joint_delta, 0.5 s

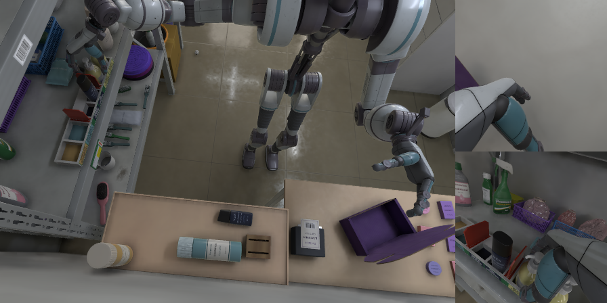R joints -37 34 84 116 45 -89 45, 117 -859 181, 23 4 -97, 15 -99 -1, 67, tips 21 14 153, 30 101 155, 5 102 155. L joints 14 18 -4 144 13 -52 108, 571 136 379, 61 -78 15, -79 -61 4, 119, tips 21 13 152, 30 -130 154, 6 -130 154. Torso joints 569. Base. Camera 760 -348 1045, -37 4 -93, -5 100 6

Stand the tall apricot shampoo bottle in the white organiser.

R512522525524501490515513t500492500i500509500m501508500 L501500499499500500500500 B500500500
